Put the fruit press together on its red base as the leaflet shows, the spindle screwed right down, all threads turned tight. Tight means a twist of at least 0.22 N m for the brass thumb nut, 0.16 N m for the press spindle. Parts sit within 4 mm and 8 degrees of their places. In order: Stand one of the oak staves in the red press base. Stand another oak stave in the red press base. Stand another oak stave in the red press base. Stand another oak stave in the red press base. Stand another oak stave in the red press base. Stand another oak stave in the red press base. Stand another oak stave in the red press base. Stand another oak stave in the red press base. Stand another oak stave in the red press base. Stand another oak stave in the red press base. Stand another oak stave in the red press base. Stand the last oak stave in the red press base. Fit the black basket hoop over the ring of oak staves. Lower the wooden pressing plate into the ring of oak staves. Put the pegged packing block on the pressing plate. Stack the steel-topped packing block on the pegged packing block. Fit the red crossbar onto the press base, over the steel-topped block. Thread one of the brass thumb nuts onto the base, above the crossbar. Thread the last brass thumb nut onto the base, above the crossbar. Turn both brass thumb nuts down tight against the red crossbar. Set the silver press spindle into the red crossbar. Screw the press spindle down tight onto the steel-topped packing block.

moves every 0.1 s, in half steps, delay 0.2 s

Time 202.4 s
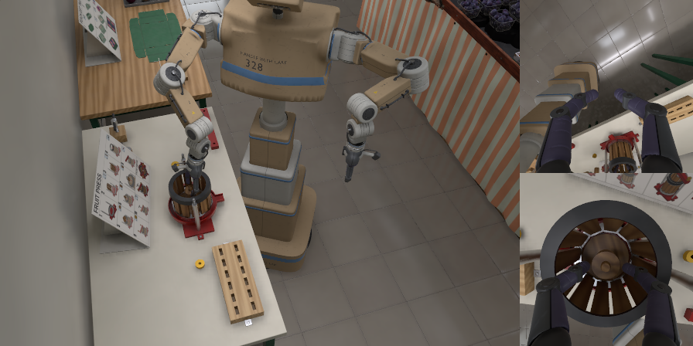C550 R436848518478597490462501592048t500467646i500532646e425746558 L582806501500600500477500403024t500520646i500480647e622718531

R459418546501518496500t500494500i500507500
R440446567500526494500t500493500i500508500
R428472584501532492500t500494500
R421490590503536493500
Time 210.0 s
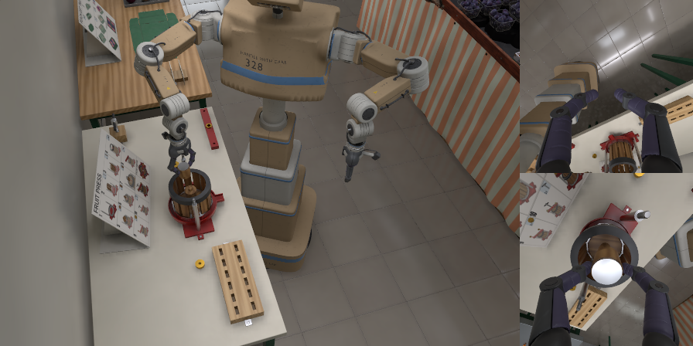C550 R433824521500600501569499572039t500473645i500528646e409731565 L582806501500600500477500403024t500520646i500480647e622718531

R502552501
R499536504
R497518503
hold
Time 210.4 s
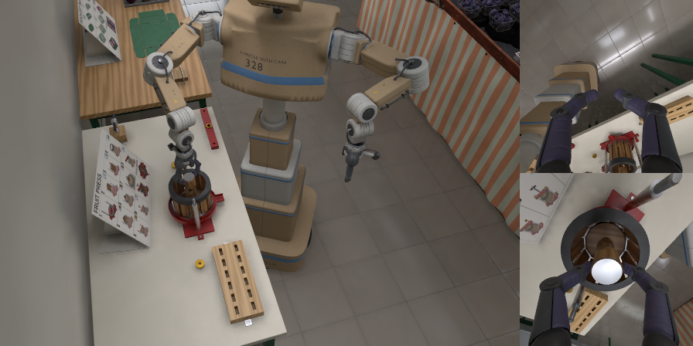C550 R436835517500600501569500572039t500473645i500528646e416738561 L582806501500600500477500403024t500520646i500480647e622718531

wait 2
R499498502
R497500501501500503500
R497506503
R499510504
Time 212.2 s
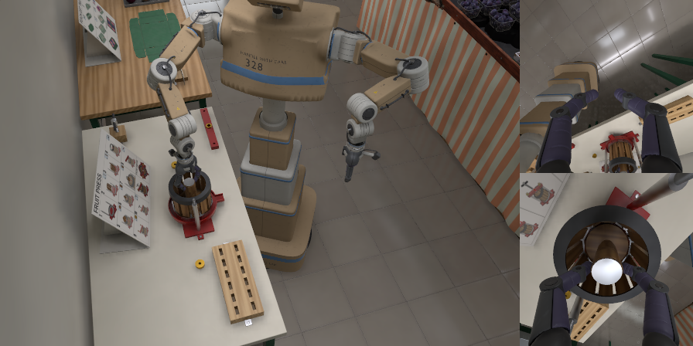C550 R436841517499600501569500572039t500473645i500528646e419743560 L582806501500600500477500403024t500520646i500480647e622718531

Rt500497500i500503500
Rt500495500i500505500
R499500504
Ri500502500
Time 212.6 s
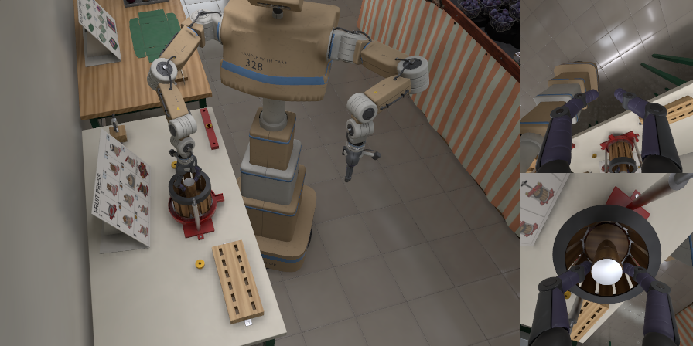C550 R436842517499600501569500572045t500470646i500531646e419743560 L582806501500600500477500403024t500520646i500480647e622718531

Rt500498500
R500494504i500501500
R499482504
R499468504
R499454504
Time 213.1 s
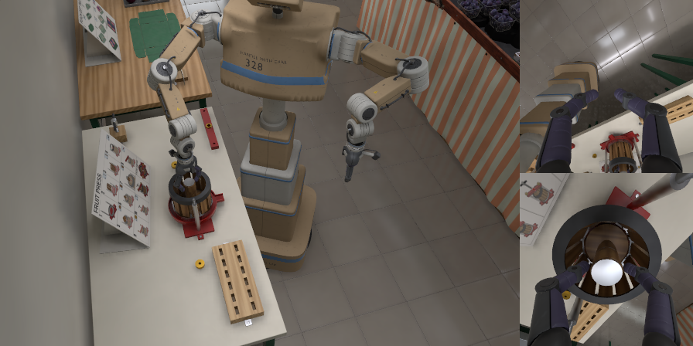C550 R436842517499600501569500572051t500466646i500534646e419743560 L582806501500600500477500403024t500520646i500480647e622718531

R499448504
R499452504
R500466504
R500480504
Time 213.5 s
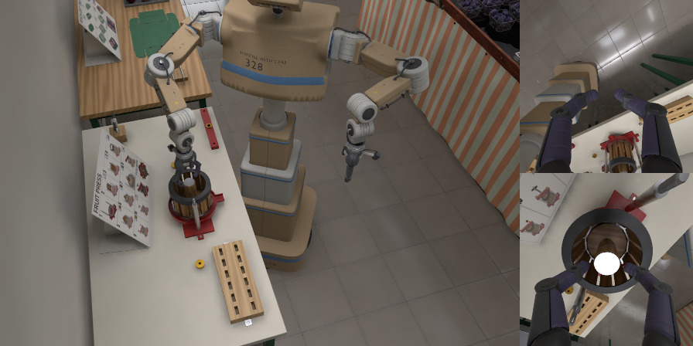C550 R435835517499600501569500572052t500465646i500534646e416738561 L582806501500600500477500403024t500520646i500480647e622718531

hold
R499498504
hold
B500500499
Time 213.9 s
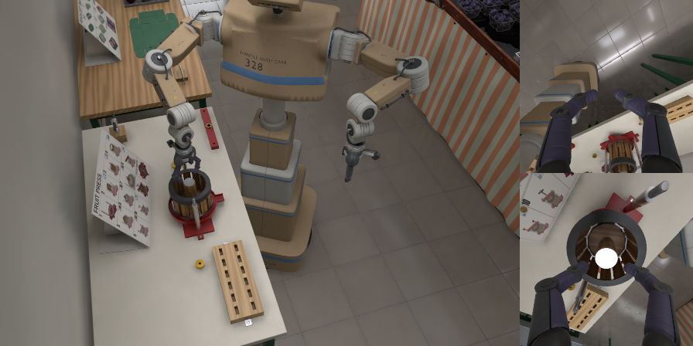C550 R436829517499600501569500572052t500465646i500534646e416735561 L582806501500600500477500403024t500520646i500480647e622718531

B503502492
B508507480
B515512465
B521516451
B525519440
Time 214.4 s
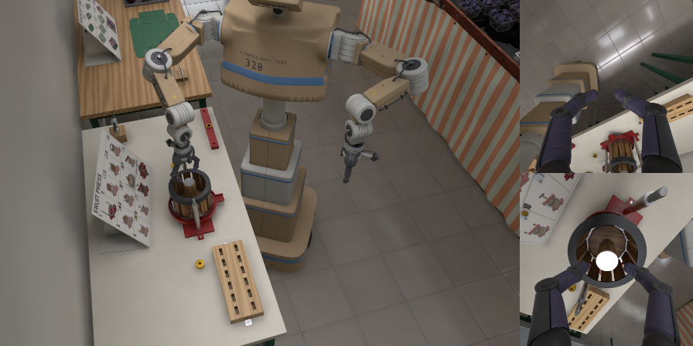C550 R434829518499600501570500571052t500465646i500534646e415735562 L580806499500600500475500403024t500520646i500480647e621718527

B529521432
B531522427
B532523425
B532523425
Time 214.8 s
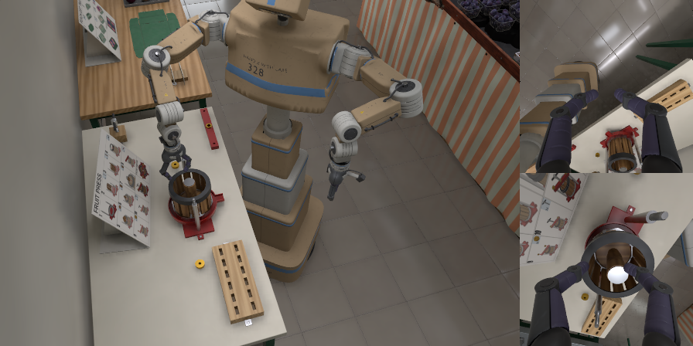C550 R424829521499600501582500558052t500465646i500534646e413736568 L564806477500600500459500409024t500520646i500480647e609718499

B530522430
B526519438
B522516448
B516512462
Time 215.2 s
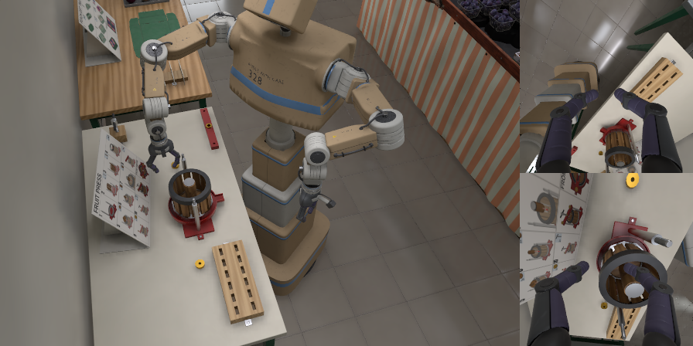C550 R413829527499600501591500541052t500465646i500534646e411735576 L542806458500600500442500418024t500520646i500480647e588718467

B510508476
B504504489
B503505490
B507510479
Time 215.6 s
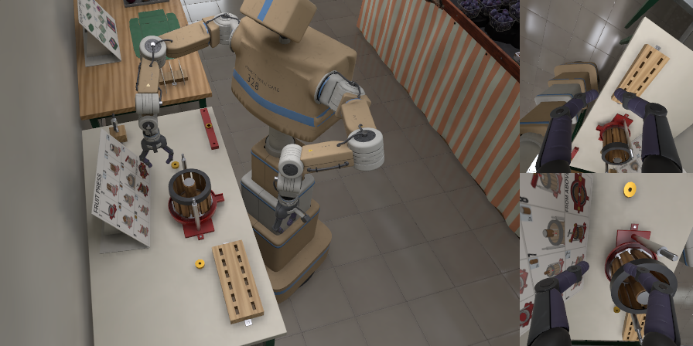C550 R405829534500600501596500528052t500465646i500534646e410735582 L523806446500600500431500428024t500520646i500480647e574718452

B513517463
B517524450
B521529439
B525533430
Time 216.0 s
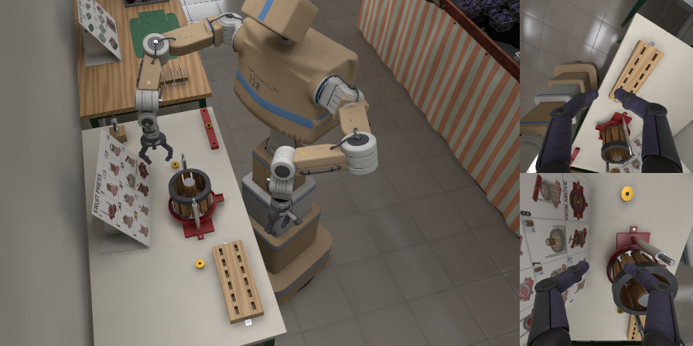C550 R404829537499600501598500522052t500465646i500534646e412736583 L517806442500600500427500432024t500520646i500480647e567718444

B526534426
B526535425
B526534426
B523530435
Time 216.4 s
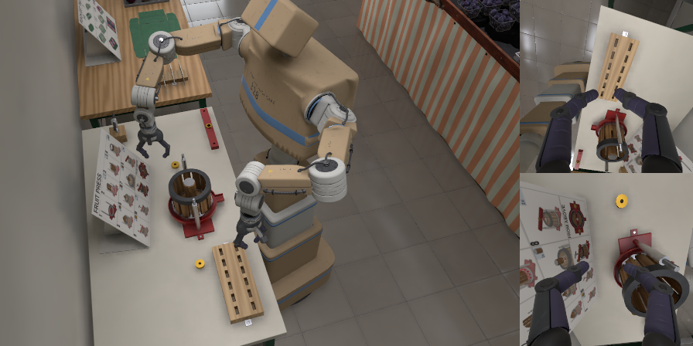C550 R401829544500600502600500503052t500465646i500534646e418736589 L493806429500600500415500447024t500520646i500480647e543718423

B520527443
B516522454
B511515468
B505507484
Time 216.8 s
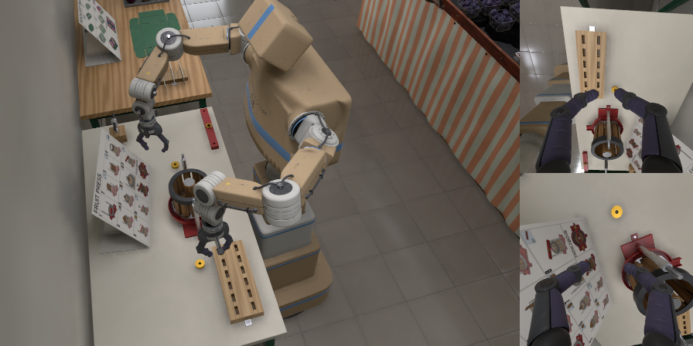C550 R399829553500600502599500483052t500465646i500534646e424735594 L467806422500600500406500465024t500520646i500480647e515718406

hold
hold
hold
hold
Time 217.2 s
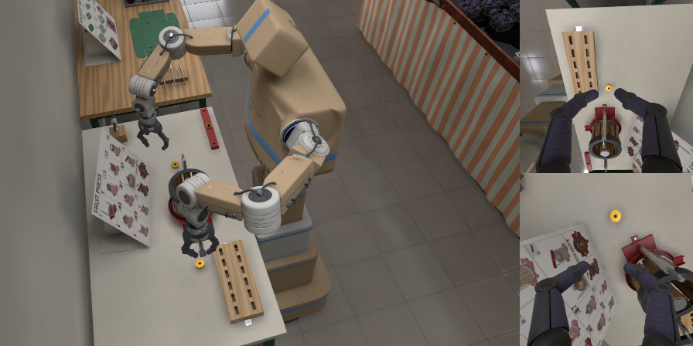C550 R399829556500600501597500477052t500465646i500534646e427735596 L459806422500600500404500471024t500520646i500480647e506718402

R510506514500498500500t500499500
R520514533500494500500
R533522555500490500500
R541530571498486499500
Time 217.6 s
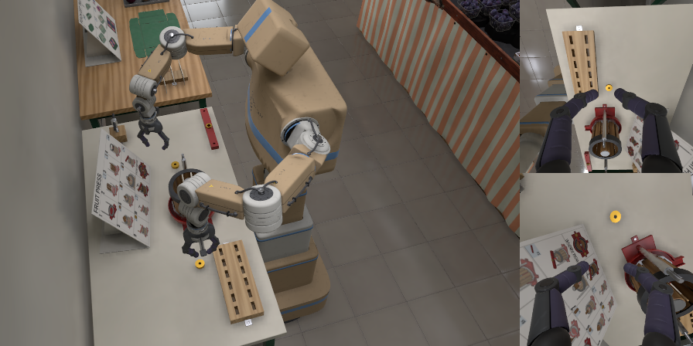C550 R399829556500600501597500477052t500465646i500534646e427736596 L459806422500600500404500471024t500520646i500480647e506718402

R548538582498486499500
R550542588500484500500
R555544592500482500500
R554542589498484499500
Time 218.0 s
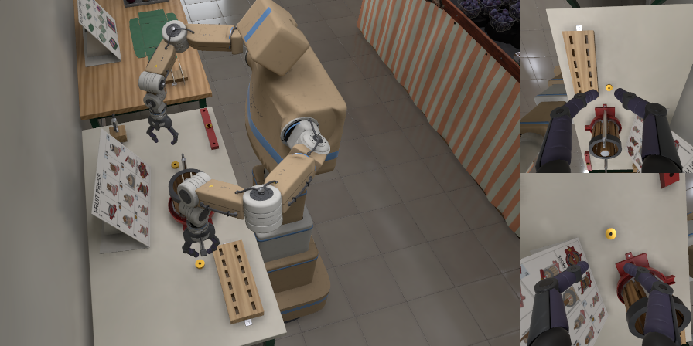C550 R406835568500600501599500485053t500465646i500534646e427738611 L459806422500600500404500471024t500520646i500480647e506718402

R553542591498484499500
R553542591500484500500
R555542592500482500500
R552542588500482500500
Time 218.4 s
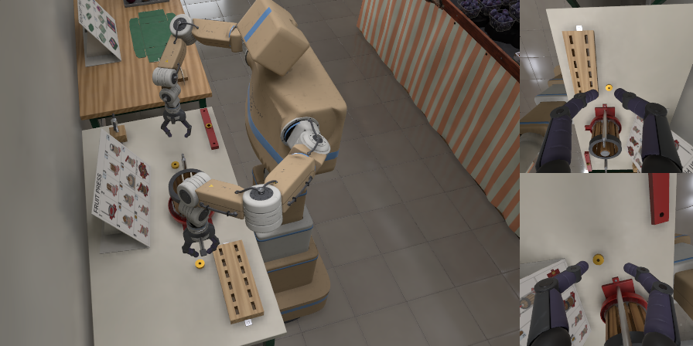C550 R417846589500600500600500498053t500465646i500534646e433743629 L459806422500600500404500471024t500520646i500480647e506718402

R553544591500482500500
R553542591500484500500
R553542591500484500500e562522562
R551540586500484500500
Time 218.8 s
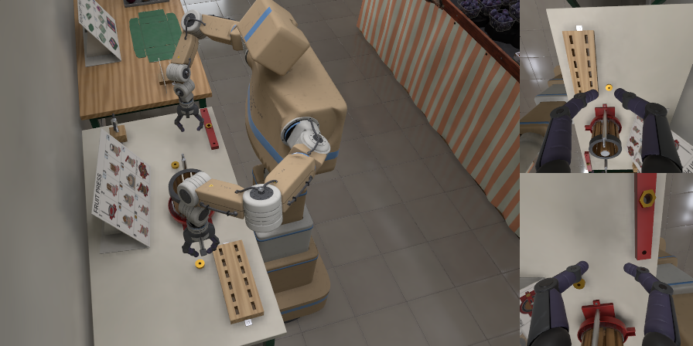C550 R427854605500600501600500510053t500465646i500534646e443746643 L459806422500600500404500471024t500520646i500480647e506718402

R548538582500484500500
R542532569499486502500
R530522550499490502500e531508520
R521514534500494500500e521508512
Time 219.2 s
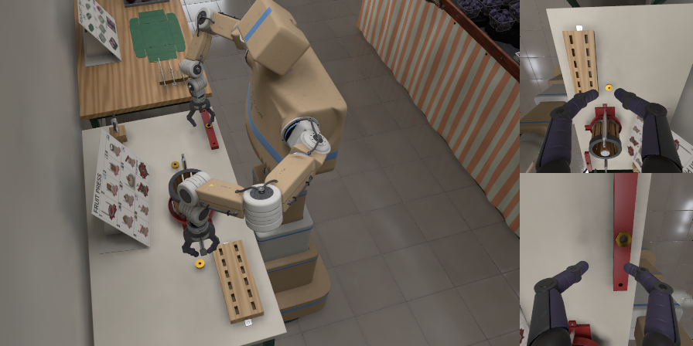C550 R437863624501600501598499521053t500465646i500534646e454750655 L459806422500600500404500471024t500520646i500480647e506718402

R513506518500496500500
hold
hold
hold
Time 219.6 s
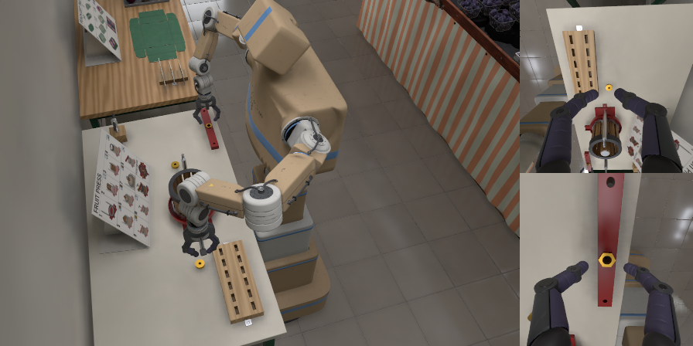C550 R443868634501600500596499528053t500465646i500534646e460751658 L459806422500600500404500471024t500520646i500480647e505718402

hold
R501496496
hold
R501498496
hold
